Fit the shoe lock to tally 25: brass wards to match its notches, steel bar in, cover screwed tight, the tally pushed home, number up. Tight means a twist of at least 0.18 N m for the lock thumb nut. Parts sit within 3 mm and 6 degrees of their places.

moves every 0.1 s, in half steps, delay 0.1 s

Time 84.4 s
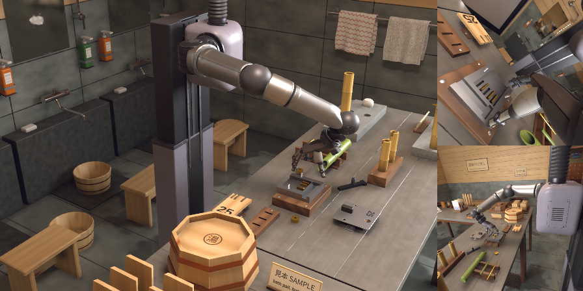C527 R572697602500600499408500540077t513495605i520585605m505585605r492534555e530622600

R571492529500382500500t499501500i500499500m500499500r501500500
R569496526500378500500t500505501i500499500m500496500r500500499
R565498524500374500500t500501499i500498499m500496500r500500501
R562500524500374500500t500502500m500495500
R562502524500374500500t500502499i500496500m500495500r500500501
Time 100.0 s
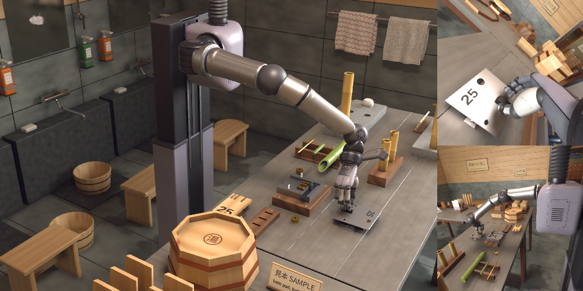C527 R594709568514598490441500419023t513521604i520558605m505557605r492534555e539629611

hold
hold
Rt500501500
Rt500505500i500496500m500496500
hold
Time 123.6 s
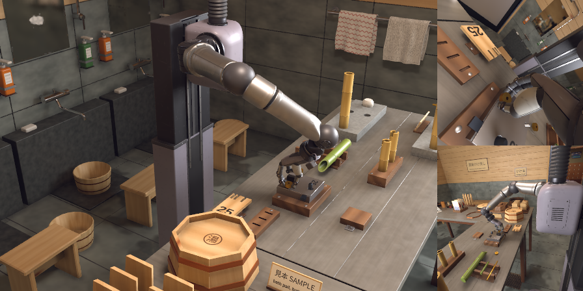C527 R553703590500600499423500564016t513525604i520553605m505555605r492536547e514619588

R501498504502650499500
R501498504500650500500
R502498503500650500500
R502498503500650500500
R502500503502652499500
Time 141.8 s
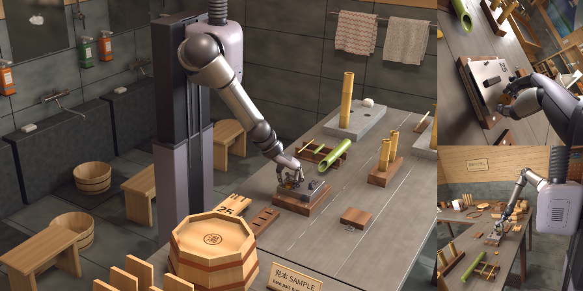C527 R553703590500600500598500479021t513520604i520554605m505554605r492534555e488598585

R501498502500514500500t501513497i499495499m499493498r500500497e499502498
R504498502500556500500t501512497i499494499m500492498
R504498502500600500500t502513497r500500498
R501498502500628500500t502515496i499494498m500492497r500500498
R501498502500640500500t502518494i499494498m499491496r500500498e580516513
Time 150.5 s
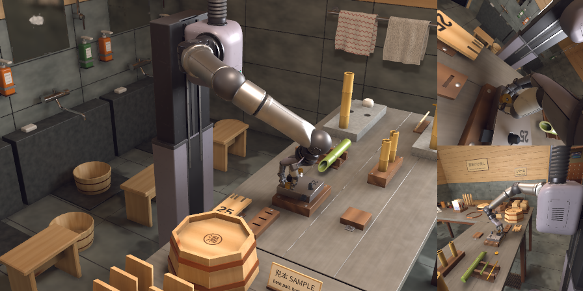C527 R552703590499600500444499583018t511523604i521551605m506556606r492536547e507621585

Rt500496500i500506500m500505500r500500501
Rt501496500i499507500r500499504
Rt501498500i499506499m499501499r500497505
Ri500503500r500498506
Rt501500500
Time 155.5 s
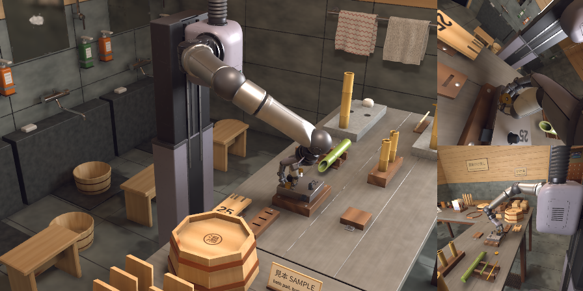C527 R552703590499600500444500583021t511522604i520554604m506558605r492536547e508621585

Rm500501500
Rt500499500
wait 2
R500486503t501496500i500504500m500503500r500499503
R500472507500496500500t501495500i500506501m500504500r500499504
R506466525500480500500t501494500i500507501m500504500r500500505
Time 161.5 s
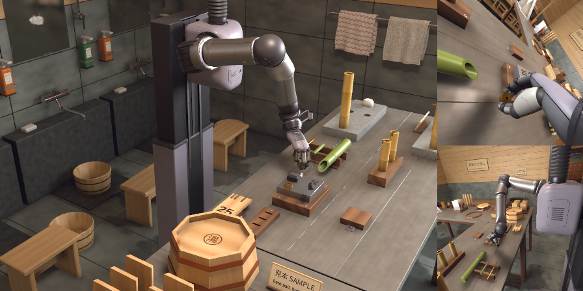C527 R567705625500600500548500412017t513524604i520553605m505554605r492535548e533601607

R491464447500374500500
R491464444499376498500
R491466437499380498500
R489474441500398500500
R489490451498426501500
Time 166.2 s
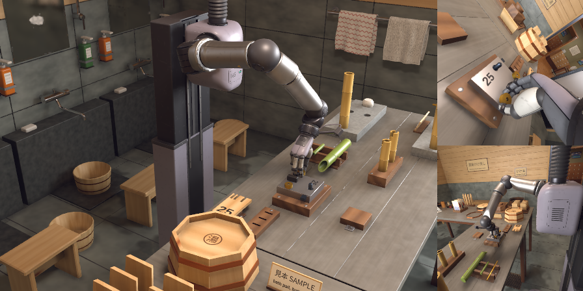C527 R565703607501600500431500427017t511523604i520552605m505554605r492536547e531607603

R501500504501652502500t504514496i499494498m500492497
R501498504503650500500
R501498504502650499500
R500498503500650500500
R500500503500650500500
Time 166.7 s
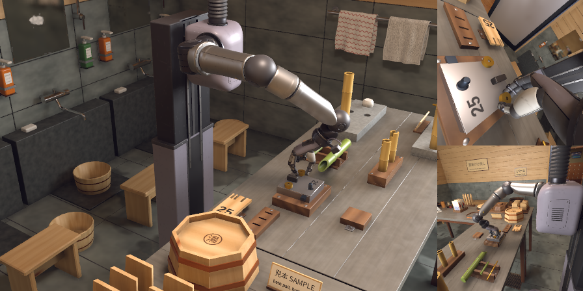C527 R565703608500600500409500541017t513524604i520553605m505554605r492536547e527618597

R501500502500650500500
R501498502500650500500
R501498502500650500500e392500441
R501500502501650502500
R501500502502650499500
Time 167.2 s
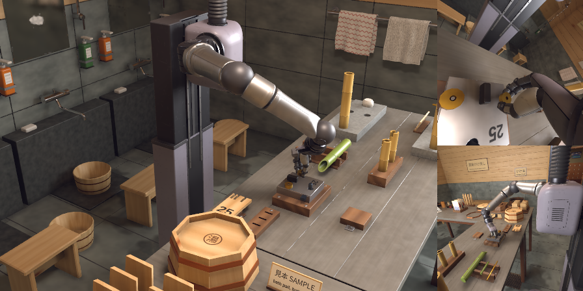C527 R565703608500600499496501600017t514524604i520553605m505554605r492536547e508618586

R501500502502650499500t500513496m500493497
R501498502502642499500e421460484
R502500503502626499500t500510498i499495499m500495498
R502498503502594499500t501503499i500498499m500498499
R501498502502562499500t501499500i500501500m500501500
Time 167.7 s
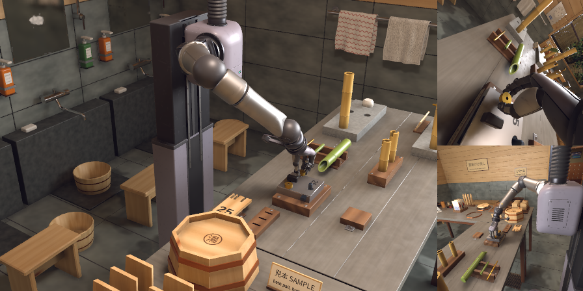C527 R565703608500600500581500559018t512523604i520553605m505554605r492536547e495609583

R501498502500532500500t501498500i500503500m500502500
R501498502500514500500t501498500i500504500m500503500
hold
Rt501499500
Ri500502500m500502500r500499501
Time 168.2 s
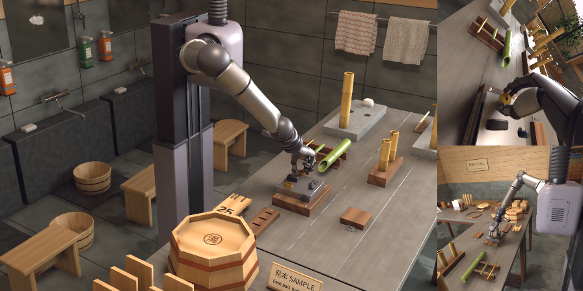C527 R565703608500600500588500547024t513520604i520557605m505557605r492536547e497604584

Rt500499500r500499504
R501500504500474500500t499500500r500498505
R500498503500426500500r500498505
R499496498500384500500t499500500r500499504
R498494494499360498500
R499492498502352499500
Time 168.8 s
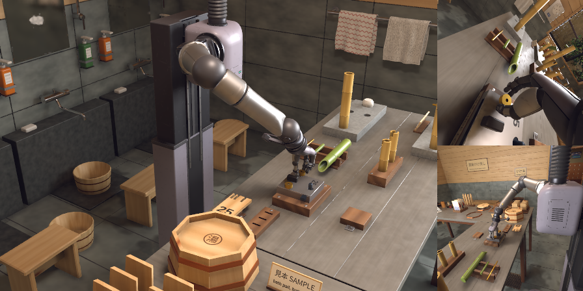C527 R565703608499600499559501581026t513519604i520558605m505559605r492533553e495617582

R500494503502348499500r500500501
R499496506501348502500
R500496503501348502500r500500501
R500496503501350502500
R500496503500350500500
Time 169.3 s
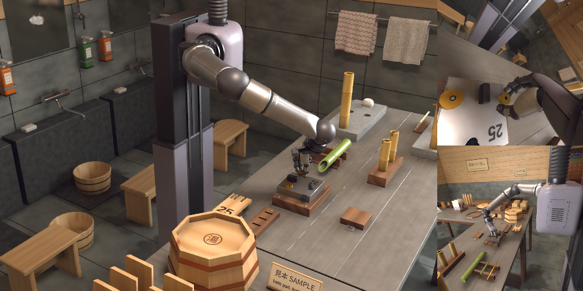C527 R565702608500600500454500589026t513520604i520558605m505559605r492533555e516623590

R500496503498350501500
R500496503498348501500
R500498503498348501500
R500498503498350501500
R500498500498350501500
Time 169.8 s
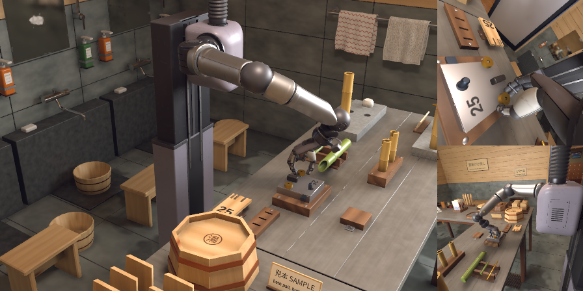C527 R565702608500600500400500497026t513520604i520558605m505559605r492533555e528619598

R501498502500350500500
R500498503500350500500
R500498503500350500500
R500498503498350501500
R500498503498350501500
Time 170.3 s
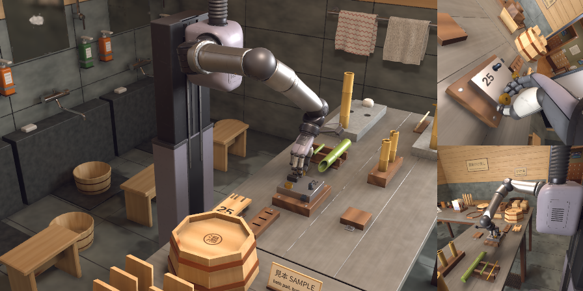C527 R565702608501600500449501414026t513520604i520558605m505558605r492533555e528611599

R500498503500350500500
R498498504500350500500
R498498504500350500500
R499500506500350500500
R499500506500350500500t500505500i500496500m500496500
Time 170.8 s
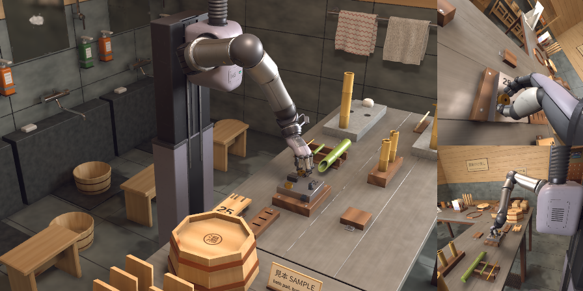C527 R565702608500600500555500416026t513520604i520558605m505559605r492533555e517600594

R498502504499350498500t500500501
R496502501499376498500t500499500i500496500m500495500
R496502498498422501500t500502499i499500500m500500499
Rt500510498i499497499m500497499r500501499
R501500502500490500500t501517496i499494498m500494498r500500497
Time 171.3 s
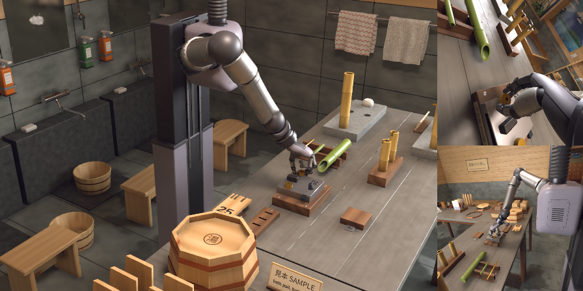C527 R565703608500600500600500500021t513521604i520555605m505555605r492533555e504597589

Rt501518495i499492498m500492498
Rr500500498
Rm499492497r500500498
Rr500500498
Rr500500498
R503498500500528500500r500500498
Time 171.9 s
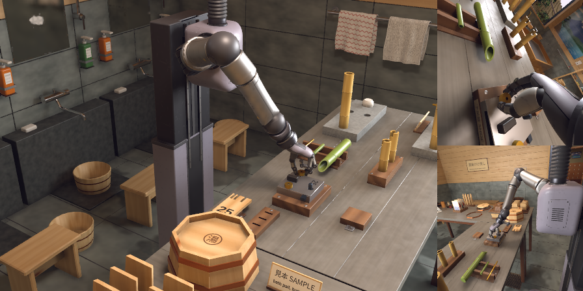C527 R565703608500600500600500502017t513524604i519553605m505554605r492534551e503598588

R503498500500574500500e531500512
R504498502500618500500r500501498
R503500500500642500500
R502500499498650501500e579524533
R500500500498652501500
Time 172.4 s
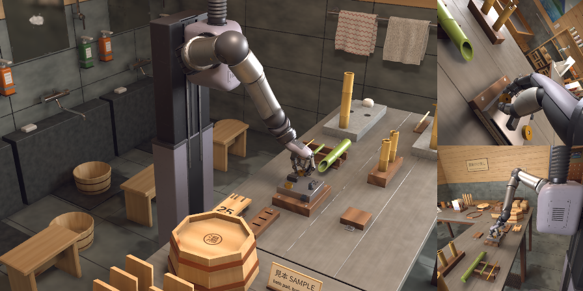C527 R565703608501600501580500440017t512523604i519552605m505553605r492535548e514599593

R500498500498652501500r500501499
R500498500498652501500
R498498501498652501500
R498498501498652501500
R497500502500652500500
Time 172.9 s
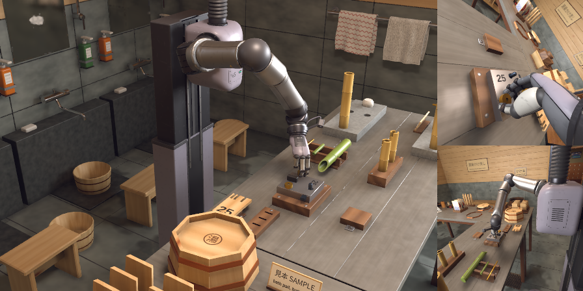C527 R565703608501600500492500400017t511523604i519552605m505553605r492536547e525606598

R498500504501652502500
R498500504501652502500t504517495
R498498504501652502500
R498498504500652500500
R498498504500650500500
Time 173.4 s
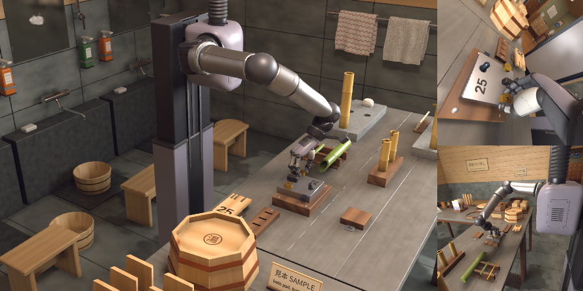C527 R565703607500600500403500475017t513524604i519553605m505554605r492536547e529618599

R499498506500650500500
R501500504500650500500
R501498504500650500500
R501498504500650500500
R501498504500650500500
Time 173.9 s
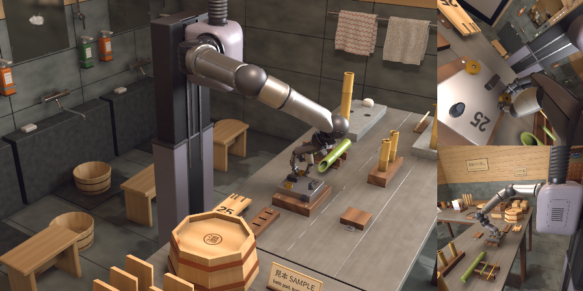C527 R565703608500600500435501576017t514525604i519553605m505554605r492536547e517622590

R501498504500650500500
R501500504502652499500
R502500503502652499500
R502498503502646499500
R502498503502636499500t500516495
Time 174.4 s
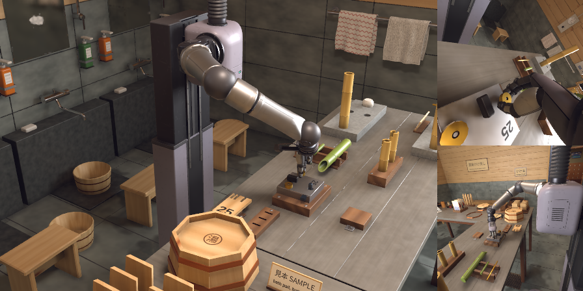C527 R565703608500600499540501592016t514524604i519553605m505554605r492536547e495617582

R502498503502612499500t500508498i500497499m500496499
R504498502503578498500t501500500i500501500m500499500
R504498502502546499500t501499500i500502500m500501500
Rt501498500i500503500m500503500
R501498502500508500500t501498500i500503500m500503500
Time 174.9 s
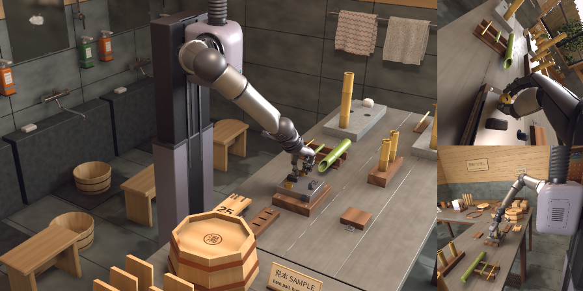C527 R565703608500600500587500550020t513522605i520554605m505554605r492536547e495607583

hold
hold
Ri500501500r500499502
R501500502500492500500t499500500i500501500m500501500r500499504
R500500503498456501500i500501500r500499505
R498498501498416501500t499500500r500499505
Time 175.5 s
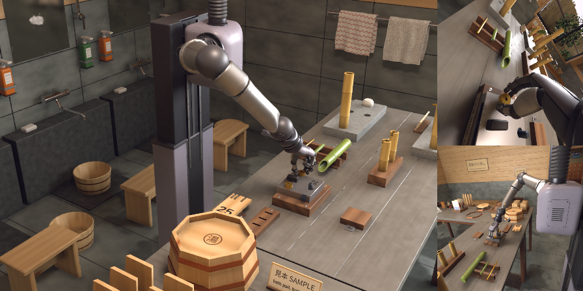C527 R565703608500600500587500550025t514520605i520558605m505558605r492535550e494608583

R498494497500382500500
R499492496502364499500
R501494502502354499500i500501500r500500501
R501494504502350499500
R501496504503348500500r500500501
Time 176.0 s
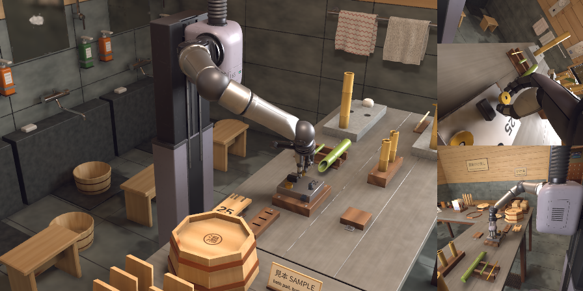C527 R565702607500600499526501597026t513520605i520558605m505558605r492534554e499621582

R500496503501348502500
R500496503501348502500
R500498503498348501500e590484555
R500498503498348501500
R500496503498350501500
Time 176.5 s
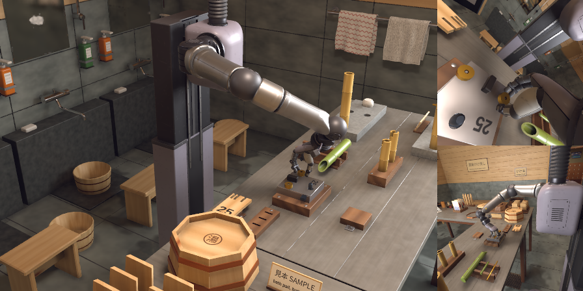C527 R565702608501600500417500556026t513520605i520559605m505558605r492534555e524622594

R500496503498350501500
R498498501498350501500
R500498500498350501500
R501498502500350500500
R500498503500350500500
